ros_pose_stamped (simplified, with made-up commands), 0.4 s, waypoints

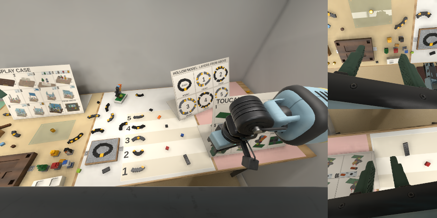R 317 -198 171, 0 0 -100, -26 96 0, 30. L 449 584 337, 0 0 -100, -17 -99 0, 64. Base. Head 0 48. Camera 148 2 590, 67 0 -74, 0 -100 0
right_pose: {position: {x: 0.3174, y: -0.1977, z: 0.1715}, orientation: {x: 0.133, y: -0.991, z: 0.000, w: 0.002}}
right_gripper: {position: 0.0297}
left_pose: {position: {x: 0.4491, y: 0.5844, z: 0.3370}, orientation: {x: 0.996, y: -0.084, z: -0.002, w: 0.001}}
left_gripper: {position: 0.0638}
base: {forward: 0.0000, left: 0.0000, turn_left: 0.000}
head: {pan: 0.000, tilt: 0.837}

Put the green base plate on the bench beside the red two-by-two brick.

right_pose: {position: {x: 0.3182, y: -0.1993, z: 0.1715}, orientation: {x: 0.133, y: -0.991, z: -0.001, w: 0.002}}
left_pose: {position: {x: 0.4497, y: 0.5832, z: 0.3367}, orientation: {x: 0.997, y: -0.083, z: -0.002, w: -0.003}}
base: {forward: 0.0043, left: -0.0461, turn_left: -0.210}
head: {pan: 0.011, tilt: 0.838}
